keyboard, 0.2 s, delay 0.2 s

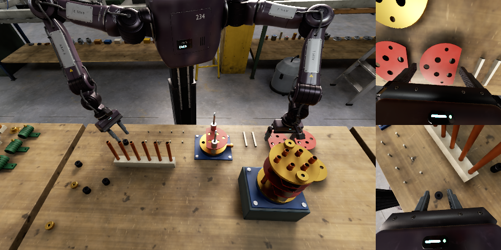R -345 671 541, 43 87 -25, -51 0 -86, 44. L 411 706 529, 0 100 7, -100 0 3, 110. Base. Camera 736, -3 75 67, 100 4 0

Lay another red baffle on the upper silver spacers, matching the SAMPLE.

L> f1 w1 x20
